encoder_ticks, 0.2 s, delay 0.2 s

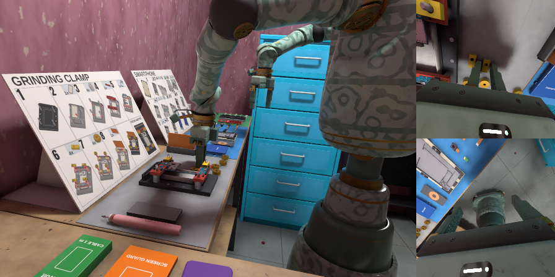R joints 99 14 -115 93 -109 77 -125, 446 -44 149, 0 0 -100, 0 -100 0, 110. L joints 64 73 -101 106 -131 64 56, 338 404 17, 0 0 -100, 53 -85 0, 21. Torso joints 389. Base. Camera -208 950 310, 67 -70 -27, -71 -70 7
3170,2212,737,3106,807,2930,629,110,2775,2881,898,3251,562,2775,2685,21,389,0,0,2048

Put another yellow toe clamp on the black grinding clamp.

3170,2212,737,3106,807,2930,629,110,2775,2879,899,3248,563,2774,2684,9,389,0,0,2048
